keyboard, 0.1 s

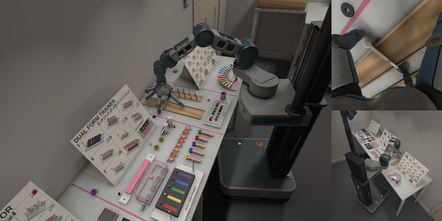R -102 924 1062, 0 100 0, 39 0 92, 141, tips 0 -80 157, 124 0 138, 0 80 157, -124 0 139. Base. Camera 1721, -7 68 73, 99 10 0

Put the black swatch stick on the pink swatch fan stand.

> s1
